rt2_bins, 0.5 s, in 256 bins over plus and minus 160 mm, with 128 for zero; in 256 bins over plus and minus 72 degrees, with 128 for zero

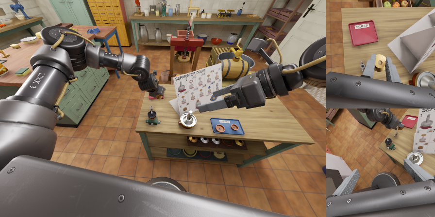R 377 -87 408, 19 66 -73, 84 -50 -23, 110. L 637 137 160, 55 -12 -83, -22 -98 -1, 24. Base. Camera 125 14 647, 62 12 -77, 18 -98 0

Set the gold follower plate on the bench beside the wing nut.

0 128 128 128 128 128 128 0 147 125 58 128 128 129 255 128 128 128
